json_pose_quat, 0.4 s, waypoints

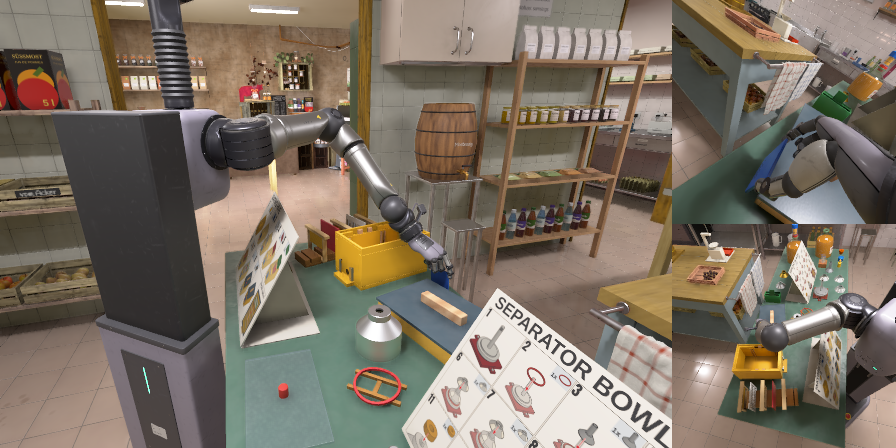R 296 -563 83, 32 -24 -92, -59 -81 1, 38, tips 12 4 104, 12 73 105, 5 37 55, -8 35 50. Base. Camera -573 -633 517, 87 36 -34, 38 -92 -1
{"arm": {"position": [0.296, -0.563, 0.083], "rotation": [0.066, 0.932, -0.302, 0.192], "gripper": 0.038, "thumb": [0.012, 0.004, 0.104], "index": [0.012, 0.073, 0.105], "middle": [0.005, 0.037, 0.055], "ring": [-0.008, 0.035, 0.050]}, "base": [0.000, 0.000, 0.000]}

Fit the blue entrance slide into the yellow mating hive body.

{"arm": {"position": [0.298, -0.565, 0.138], "rotation": [0.046, 0.941, -0.306, 0.134], "gripper": 0.023, "thumb": [0.012, 0.012, 0.104], "index": [0.012, 0.065, 0.105]}}
